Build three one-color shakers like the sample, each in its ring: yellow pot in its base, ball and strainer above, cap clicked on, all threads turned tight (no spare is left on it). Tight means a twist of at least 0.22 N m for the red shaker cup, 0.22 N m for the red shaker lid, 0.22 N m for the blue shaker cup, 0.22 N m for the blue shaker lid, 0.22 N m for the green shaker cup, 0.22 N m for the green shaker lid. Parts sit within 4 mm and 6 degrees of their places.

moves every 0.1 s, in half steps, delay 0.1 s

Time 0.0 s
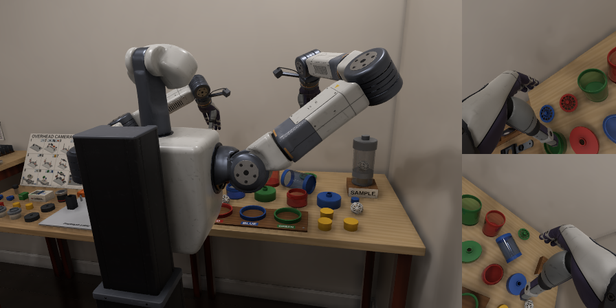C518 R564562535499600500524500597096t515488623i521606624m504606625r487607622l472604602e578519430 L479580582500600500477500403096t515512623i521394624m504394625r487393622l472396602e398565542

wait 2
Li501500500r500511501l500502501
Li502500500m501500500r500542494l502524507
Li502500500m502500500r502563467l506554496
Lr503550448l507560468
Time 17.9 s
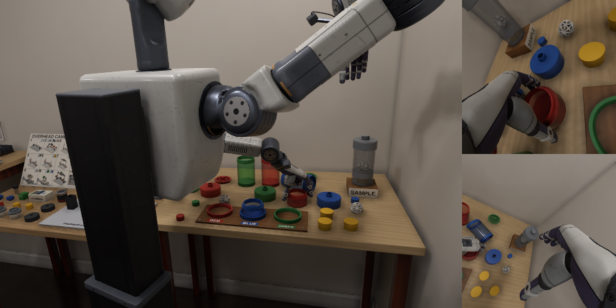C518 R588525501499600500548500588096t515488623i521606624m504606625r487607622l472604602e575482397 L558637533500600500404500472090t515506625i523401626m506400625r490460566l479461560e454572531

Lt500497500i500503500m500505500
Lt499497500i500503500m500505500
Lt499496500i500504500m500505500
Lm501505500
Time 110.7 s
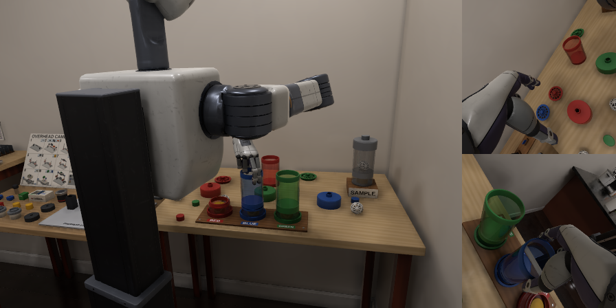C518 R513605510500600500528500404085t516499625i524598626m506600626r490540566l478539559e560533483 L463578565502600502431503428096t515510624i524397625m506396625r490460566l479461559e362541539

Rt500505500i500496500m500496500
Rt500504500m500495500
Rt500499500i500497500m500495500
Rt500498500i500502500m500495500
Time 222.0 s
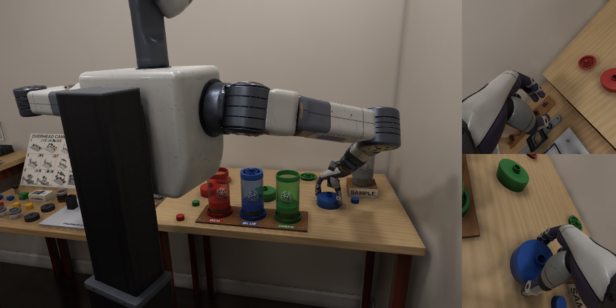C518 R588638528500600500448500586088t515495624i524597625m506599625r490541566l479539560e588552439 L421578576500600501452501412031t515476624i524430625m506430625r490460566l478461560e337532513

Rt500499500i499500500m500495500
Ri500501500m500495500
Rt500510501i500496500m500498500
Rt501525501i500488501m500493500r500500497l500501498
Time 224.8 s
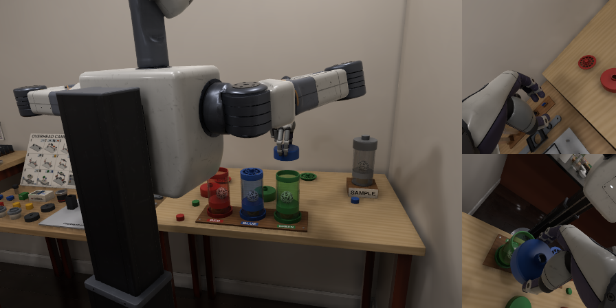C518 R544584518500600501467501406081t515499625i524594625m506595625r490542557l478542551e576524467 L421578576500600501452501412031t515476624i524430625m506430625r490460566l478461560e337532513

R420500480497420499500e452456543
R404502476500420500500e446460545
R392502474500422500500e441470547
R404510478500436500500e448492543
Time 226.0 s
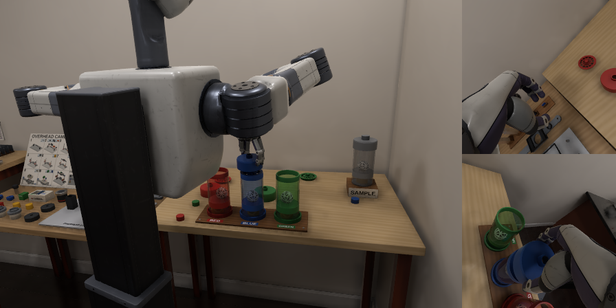C518 R514589510500600500552500414080t515500625i524593626m506595625r490542557l478542551e557516484 L421578576500600501452501412031t515476624i524430625m506430625r490460566l478461560e337532513

R502502499
R505504502
R506512504
R506522504i498483500m501481499r500501499
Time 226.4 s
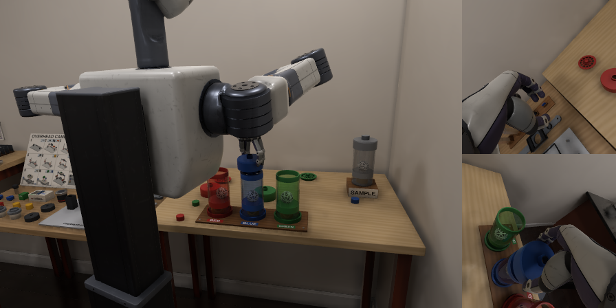C518 R514590511500600500552500414080t515500625i524593626m506595625r490542557l478542551e557517484 L421578576500600501452501412031t515476624i524430625m506430625r490460566l478461560e337532513

R503528503
R503530503
R501526502
R500520500
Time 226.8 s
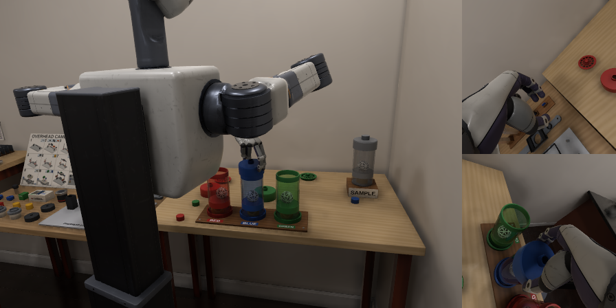C518 R515596511500600500552500414080t515499625i524592626m506595625r490543556l478542551e557520484 L421578576500600501452501412031t515476624i524430625m506430625r490460566l478461560e337532513

R500510500
hold
hold
hold
Re509526497
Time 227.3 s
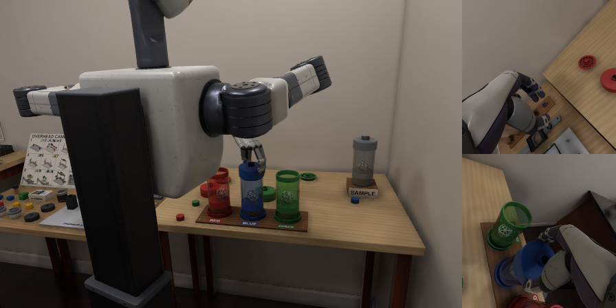C518 R515597511500600500552500414080t515500625i524593626m506595625r490543556l478542551e557522485 L421578576500600501452501412031t515476624i524430625m506430625r490460566l478461560e337532513

Re515550494
Re518558491
hold
hold
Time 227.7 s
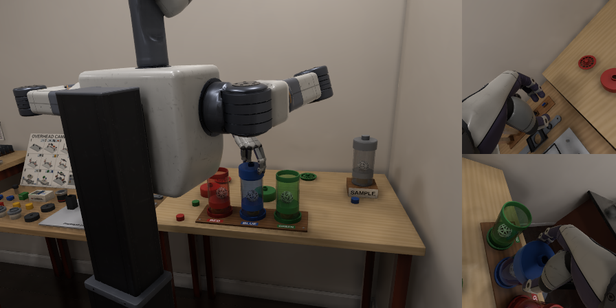C518 R515597511500600499552499414080t515500625i524593626m506595625r490543556l478542551e559529484 L421578576500600501452501412031t515476624i524430625m506430625r490460566l478461560e337532513

hold
R498508501
R500514500502506499500e498492501
R501514497503546501500e508492493 Le500504500
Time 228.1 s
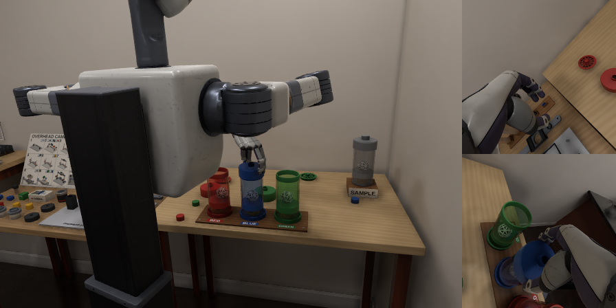C518 R515598511500600500552499414080t515500625i524593626m506595625r490543556l478542551e560531484 L421578576500600501452501412031t515476624i524430625m506430625r490460566l478461560e337532513

R502514495503590501500e530504476
R502514495501616502500e546520464
R502514493501622502500e557520451
R500512494503622501500e565526438
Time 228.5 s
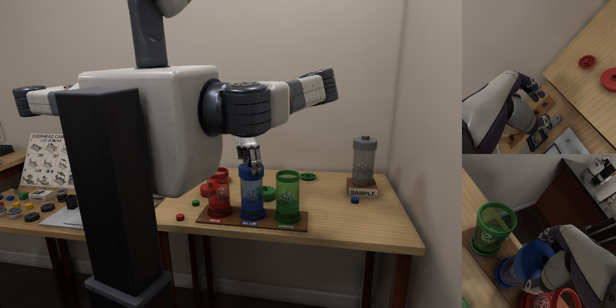C518 R515598511501600500505500400080t515499625i524592626m506595625r490543556l478542551e564530480 L421578576501600501452501412031t515476624i524430625m506430625r490460566l478461560e337532513

R498512494503622501500e569530426
R498512494503624501500e571518414
R498512494503622501500e565508410
R497512497502622499500e561498405
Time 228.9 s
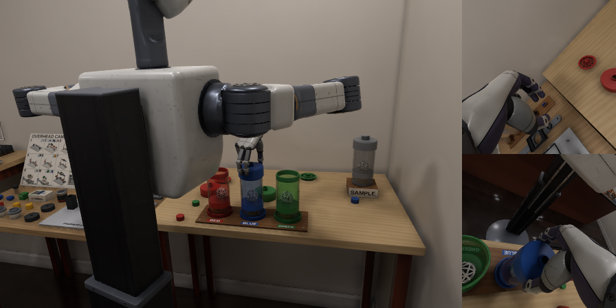C518 R515598509500600500429500430079t515499625i524592626m506595625r490543556l478542551e576534467 L421577576501600501452501412031t515476624i524430625m506430625r490460566l478461560e337532513

R497512497502620499500e553490406
R497512499502616499500e539480420
R496512501500610500500e525452440
R496512501500594500500e509432467
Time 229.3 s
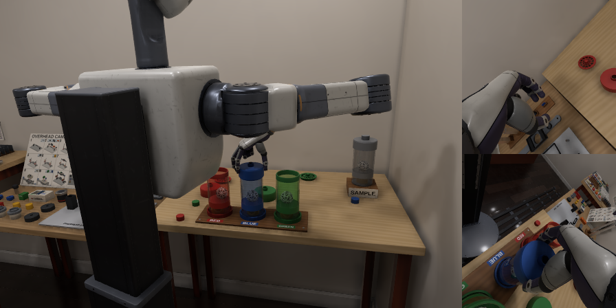C518 R514598509500600500400500505080t515500625i524593626m506596625r490543556l478542551e587532449 L421578576501600501452501412031t515476624i524430625m506430625r490460566l478461560e337532513

R498510501500574500500e496426489
R500510500499562498500
R500510500497558499500
R500510500497556499500
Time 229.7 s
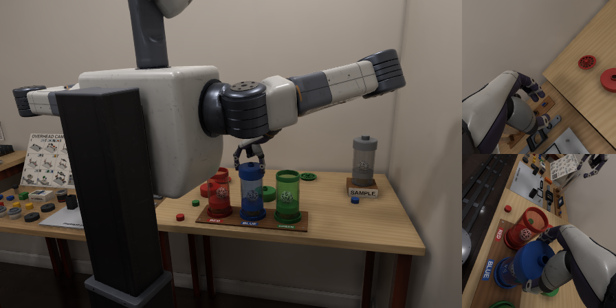C518 R513598509500600501418499557079t515500625i524593626m506595625r490543556l478542551e588518444 L421578576501600501452501412031t515476624i524430625m506430625r490460566l478461560e337532513

R500512500497560499500
R500510500497566499500
R501510502498568501500
R501510504497582499500
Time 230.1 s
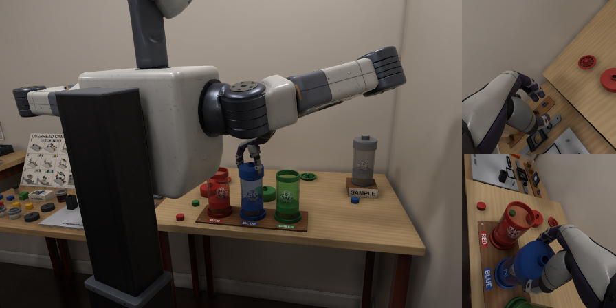C518 R512598510500600501447499585079t515500625i524593626m506596625r490543556l478542551e588519444 L421578576501600501452501412031t515476624i524430625m506430625r490460566l478461560e337532513

R500510504497600499500e480550561
R500510506498614501500e458546590
R502510506498620501500e443542606
R504510505497622499500e432548610
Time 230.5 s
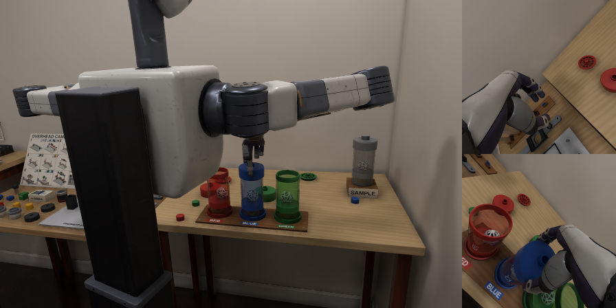C518 R512598511499600501508499600079t515500625i524593626m506596625r490543556l478542551e585529453 L421577576500600501452501412031t515476624i524430625m506430625r490460566l478461560e337532513

R504510505497624499500t503536497m500482498e424534607
R505510502497624499500e416490601 Le500502500
R507510502497620499500e415450589 Le500504500
R506508500497592499500e433446561
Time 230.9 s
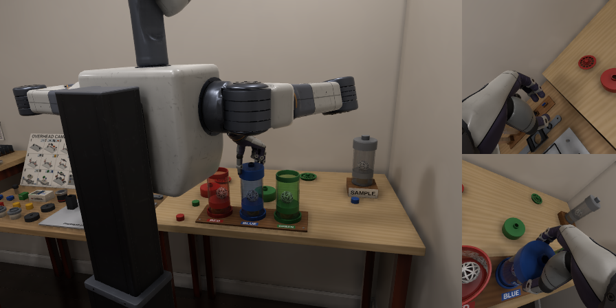C518 R513598512499600501580500561079t515500625i524593626m506596625r490543556l478542551e571533474 L421577576500600501452501412031t515476624i524430625m506430625r490460566l478461560e337532513

R504506499497548499500
hold
hold
hold
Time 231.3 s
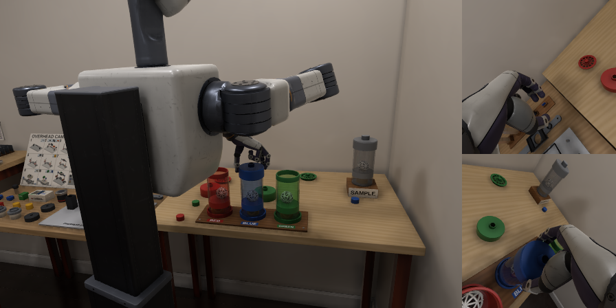C518 R513598512501600501597499523079t516500624i524593626m506596624r490543556l478542551e562526481 L421578576501600501452501412031t515476624i524430625m506430625r490460566l478461560e337531513

R500504500t501525500i499488501m500487500e500494500
R500500500498502501500t500507500i500496500m500496500e496484501
Rt500499500i500501500m500501500e498484501
Rt500497500i500503500m500503500
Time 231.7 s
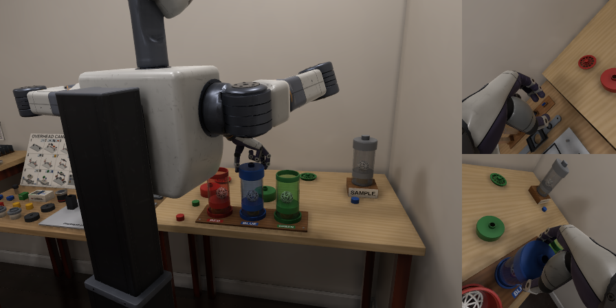C518 R513598512501600501597499523080t516499624i525593626m506596625r490543556l478542551e562525481 L421578576500600501452501412031t515476624i524430625m506430625r490460566l478461560e337532513

Rt500495500i499504500m500505500r500500501
R501500497t499490498i499510499m500511500r500500503l500500503
R502498493m500507500r500499504l501498505e501492497
R503498490500492500500t499495499r500498507l500499503e504482494
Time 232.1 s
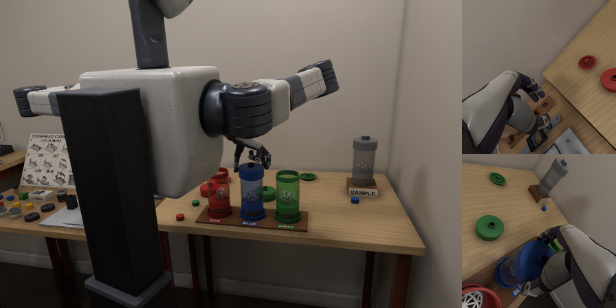C518 R514598512500600500597500523094t516492624i524600625m506603625r490543557l478542552e562524481 L421577576500600501452501412031t515476624i524430625m506430625r490460566l478461560e337532513

R502498493500454500500l501498504e518470480
R500500496500414500500t500501501m501500501r500500503
R500500496500390500500r500500502l501499503
R501500497500386500500l500500502
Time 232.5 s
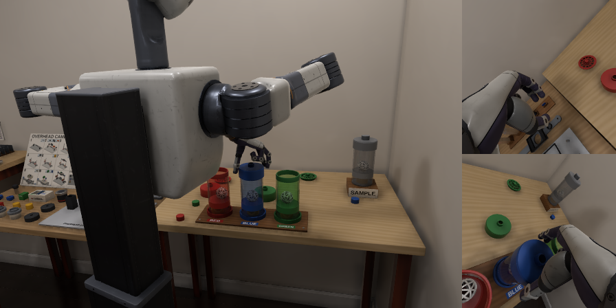C518 R514598511500600500587500550096t515487623i524605624m506606625r490541564l479539557e565519478 L421578576501600501452501412031t515476624i524430625m506430625r490460566l478461560e337533513

R500500500500384500500
R500500500500382500500r500499501l500500501e567476399
R499500498500382500500
R499500498499386503500e534456417
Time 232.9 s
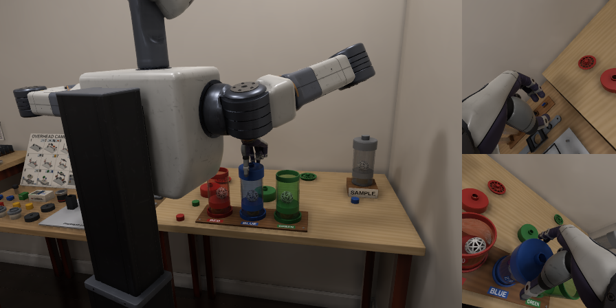C518 R514598511501600500524500597096t515488623i524605624m507606626r490541565l479539559e579514460 L421578576501600501452501412031t515476624i524430625m506430625r490460566l478461560e337532513

R500500500499394503500
R500498500501402502500e472410489
R501498502501422502500e449402519
R502498506501450502500e448424528
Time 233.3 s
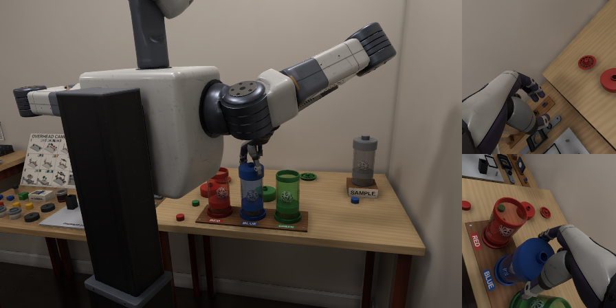C518 R514599510501600499451501587096t515488623i524605624m507606626r490540566l479539560e581502450 L421577576500600501452501412031t515476624i524430625m506430625r490460566l478461560e337532513

R501498504501474502500e465458519
R503500501500482500500e483482511
R502500499500484500500e499500503
R499502503500482500500e526536490
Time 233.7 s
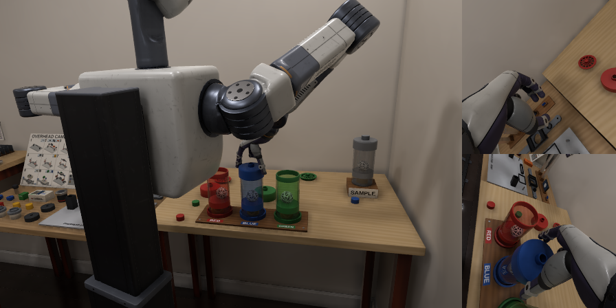C518 R514598510500600500430500572096t515488623i524605624m507606626r490540566l479539560e573492454 L421578576501600501452501412031t515476624i524430625m506430625r490460566l478461560e337532513

R499500503500482500500e550568473
R500500500500482500500
R504500499500482500500e536560476
R502500499500482500500
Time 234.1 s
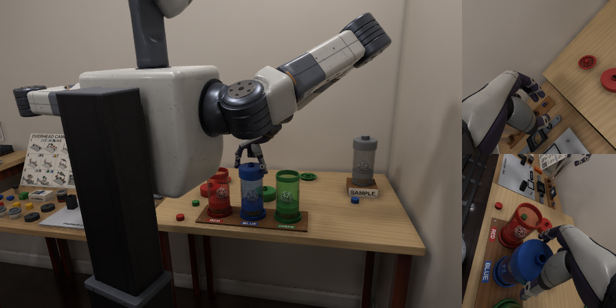C518 R514598511500600500422500563096t515488623i524605624m507606626r490540566l479539560e580501450 L421578576500600501452501412031t515476624i524430625m506430625r490460566l478461560e337532513

R500500500500482500500e522548485
R498500501500482500500
R500500500500482500500e514540493
R501500502500474500500e515554494
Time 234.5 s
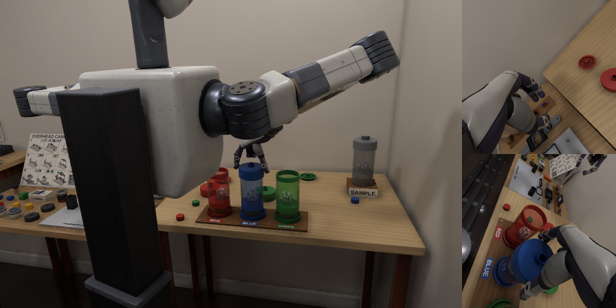C518 R514598510500600500415500553096t515488623i524605624m507606626r490540566l479539560e585511448 L421578576501600501452501412031t515476624i524430625m506430625r490460566l478461560e337532513

R500500500500446500500e515590501
R500502500500416500500
R503502501500398500500
R499500503500388500500
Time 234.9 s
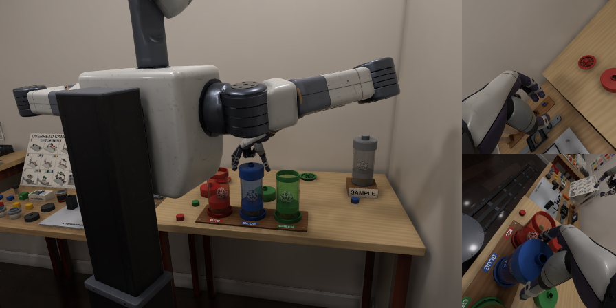C518 R514598510500600500402501520096t515488623i524605624m507606626r490540566l479539560e587525449 L421578576500600501452501412031t515476624i524430625m506430625r490460566l478461560e337532513

R498500501500384500500e453526586
R498500501500382500500
R500500500499382498500e438500587
R500500500499384498500e435488579
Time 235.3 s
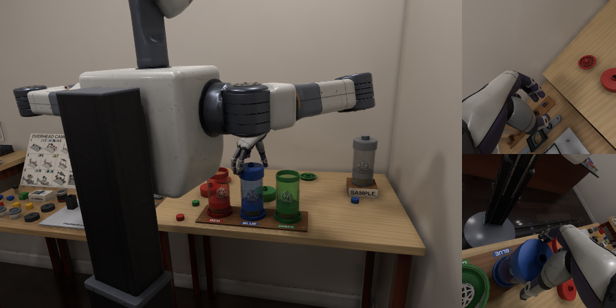C518 R514598511499600501417500444096t515488623i524605624m507606626r490540566l479539560e579532464 L421578576500600501452501412031t515476624i524430625m506430625r490460566l478461560e337532513

R500500500499384498500e431474574
R500500500499384496500
R503500501500384496500e442480551
R503500501501388497500
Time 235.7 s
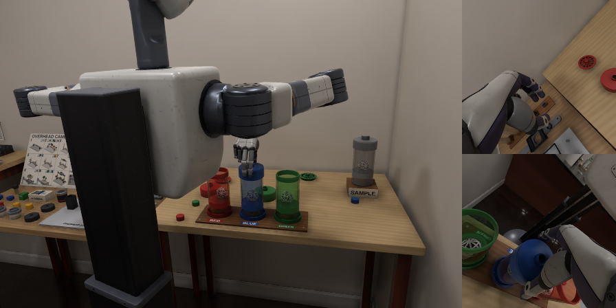C518 R514598510499600500483500402096t515488623i524605624m507606626r490540566l479539560e566529478 L421578576500600501452501412031t515476624i524430625m506430625r490460566l478461560e337533513

R503500501501424497500
hold
hold
R500500500500500500500
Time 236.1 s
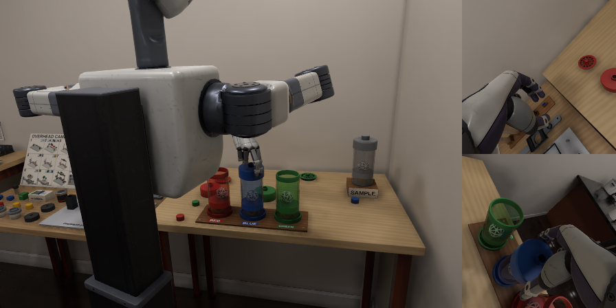C518 R514598511500600500536500407096t515488623i524605624m507606626r490540566l479539560e560528483 L421578576500600501452501412031t515476624i524430625m506430625r490460566l478461560e337532513

R500500500
hold
Rt500504501i500493501m500495500
hold
Rt500504501i500494501
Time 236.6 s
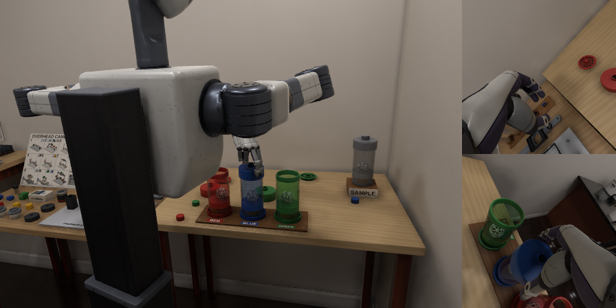C518 R514598511500600500537500407096t515489624i524603625m507605626r490540566l479539560e560527483 L421578576500600501452501412031t515476624i524430625m506430625r490460566l478461560e337532513

Rt500506501i500496500m500496500
Rt500505500i500496500m500496500
Rt500504500m500496500
Rt500498500i500502500m500496500
Rm500496500
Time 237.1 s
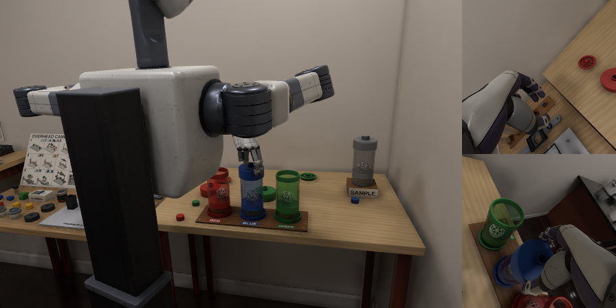C518 R514598511500600500536500407086t515496624i524596625m507598626r490540566l479539560e560527483 L421578576500600501452501412031t515476624i524430625m506430625r490460566l478461560e337532513

Rm500496500
Rt500512502i500494501m500496500r500500499l500500499
Rt500526502i499487502m500490500r500500497l500500497
Rt501537500i499482501m499484499l501500497
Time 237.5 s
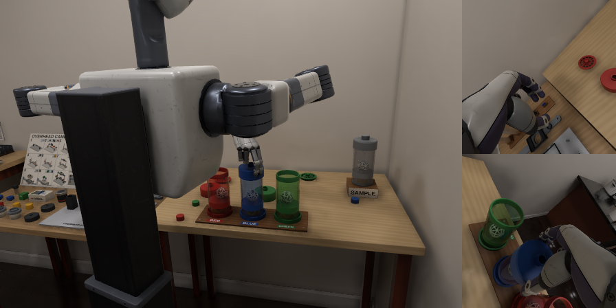C518 R514598511500600500536500407086t515495625i524596626m507595626r490540566l479539559e560527483 L421578576500600501452501412031t515476624i524430625m506430625r490460566l478461560e337532513

R500504500m499482498r500500497
R500510500t501532499r500500497l501501498
R499514498500520500500l501501498e502508499
R500514500500560500500r500500497l500500498e517510487
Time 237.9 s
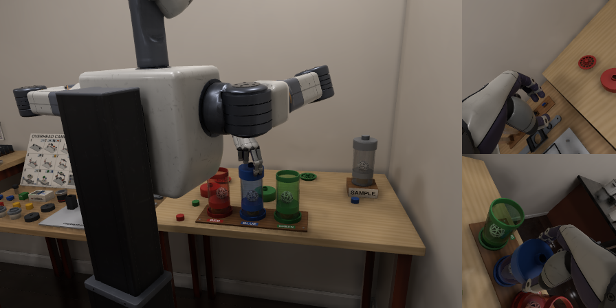C518 R514598511500600500536500407081t515498625i524595626m506595625r490540562l479539556e560528483 L421578576500600501452501412031t515476624i524430625m506430625r490460566l478461560e337532513

R500512500501594502500t501533500m500483499r500500497l500500498e536518472
R503512501501608502500e550520456
R503512501501612502500r500501498l500501498e556520450
R502512499501614502500e561514439
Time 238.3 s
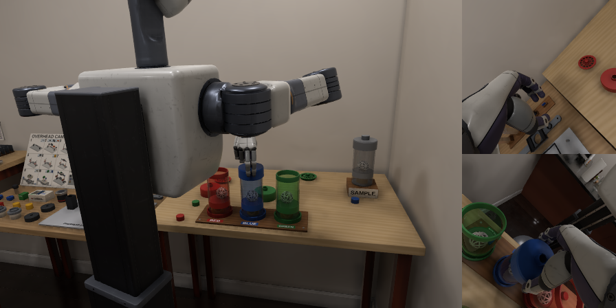C518 R514599510500600500484500401081t515498625i524594626m506594625r490540559l479540553e565529479 L421578576501600501452501412031t515476624i524430625m506430625r490460566l478461560e337532513

R500512500501612502500e562510432
R501512502500610500500r499501499l500501499e562506424
R503512501500610500500e556502420
R503512501502612499500e554490414
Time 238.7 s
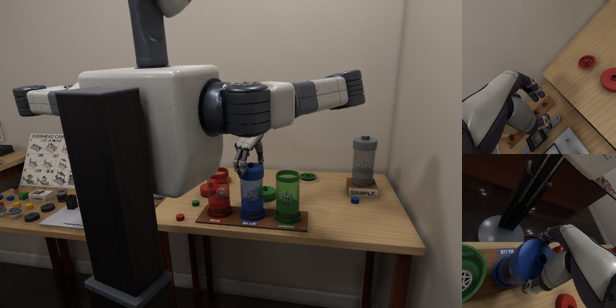C518 R514599510500600500419500441081t515498625i524594626m506594625r490541557l478541552e577531466 L421578576501600501452501412031t515476624i524430625m506430625r490460566l478461560e337532513

R502512499503612501500t502533500r500501499e547480414
R502510499501608502500e536470425
R503510501501598502500e519458448
R503510501500578500500e505446473
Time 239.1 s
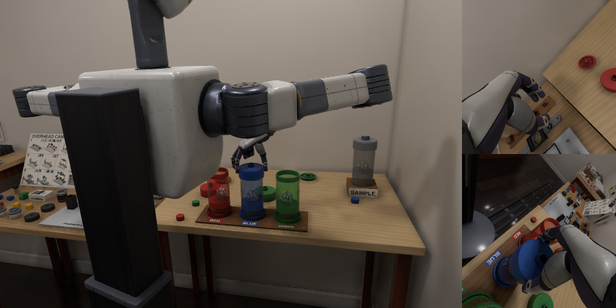C518 R514599510500600500401500512081t515498625i524594626m506595625r490542556l478542551e586526450 L421577576501600501452501412031t515476624i524430625m506430625r490460566l478461560e337532513

R502510499500558500500e495442491
R502510499500550500500e489440500
R502510499500548500500e479434512
R502510499500546500500
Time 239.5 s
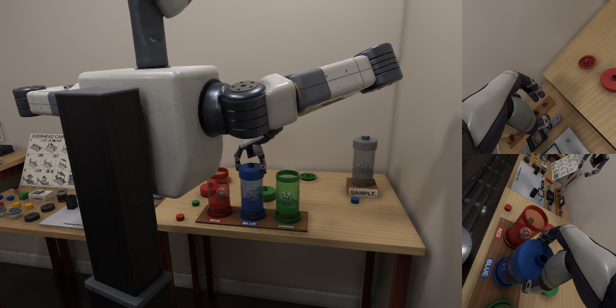C518 R514599511500600500417500555081t515498625i524594626m506595625r490542556l478542551e586515446 L421578576501600501452501412031t515476624i524430625m506430625r490460566l478461560e337532513

R501510497498544501500
R501510497498544501500
R504510499500546500500
R504510499500546500500e514554493
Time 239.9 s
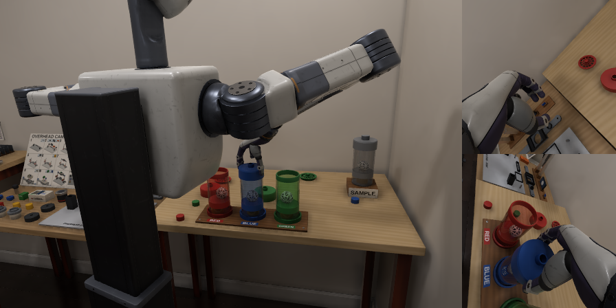C518 R513599511500600500437500578081t514498625i524594626m506595625r490542556l478542551e585510446 L421578576501600501452501412031t515476624i524430625m506430625r490460566l478461560e337532513

R502510499499560498500t504533500i498484501m501483499r500501499e510554505
R502510499499582498500e502562523
R502520499500586500500e493562539
R502538499501568502500
